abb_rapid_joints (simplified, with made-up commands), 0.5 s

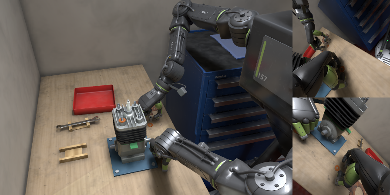R joints 63 83 -104 132 16 -48 79, 349 -309 21, 0 0 -100, 100 4 0, 18, tips 17 24 106, 17 70 108, 6 44 74, -10 40 66, -22 39 60. L joints 71 10 -102 84 96 -41 -50, 380 -111 -2, 10 -4 -99, 39 92 0, 18, tips 17 -24 106, 17 -69 107, 6 -44 74, -10 -40 66, -22 -39 59. Torso joints 432. Base. Camera 666 440 706, -31 -76 -57, -93 38 0
T_ROB_R: MoveAbsJ [63.0,82.8,-104.1,131.5,16.2,-48.1,79.2], v10, fine, tool0;
T_ROB_R: g_MoveTo 17.7;
T_ROB_R: Set_thumb [16.6,24.2,106.0];
T_ROB_R: Set_index [16.9,69.9,107.6];
T_ROB_R: Set_middle [6.3,43.8,74.2];
T_ROB_R: Set_ring [-10.0,40.2,66.1];
T_ROB_R: Set_little [-21.7,39.3,60.0];
T_ROB_L: MoveAbsJ [71.2,10.5,-102.2,84.0,96.5,-41.4,-50.2], v10, fine, tool0;
T_ROB_L: g_MoveTo 17.8;
T_ROB_L: Set_thumb [17.0,-23.8,106.2];
T_ROB_L: Set_index [17.4,-69.5,107.2];
T_ROB_L: Set_middle [6.4,-43.7,73.8];
T_ROB_L: Set_ring [-10.2,-40.2,65.6];
T_ROB_L: Set_little [-21.7,-39.0,59.4];
Set_torso [432.3];
Set_base [0.0,0.0,0.0];

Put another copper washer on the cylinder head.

T_ROB_R: MoveAbsJ [63.0,82.8,-104.1,131.4,16.3,-48.0,79.2], v10, fine, tool0;
T_ROB_R: g_MoveTo 18.0;
T_ROB_R: Set_thumb [16.6,24.1,106.0];
T_ROB_R: Set_index [16.2,70.1,107.0];
T_ROB_R: Set_middle [5.5,43.8,74.5];
T_ROB_R: Set_ring [-10.0,40.2,66.8];
T_ROB_R: Set_little [-21.5,39.4,60.1];
T_ROB_L: MoveAbsJ [71.0,10.3,-102.6,83.4,96.8,-41.0,-50.8], v10, fine, tool0;
T_ROB_L: g_MoveTo 10.9;
T_ROB_L: Set_thumb [17.0,-28.8,106.2];
T_ROB_L: Set_index [17.1,-65.1,107.6];
T_ROB_L: Set_middle [6.4,-43.7,73.9];
T_ROB_L: Set_ring [-10.2,-40.2,65.4];
T_ROB_L: Set_little [-21.5,-38.9,59.4];
Set_base [0.0,-0.1,0.0];
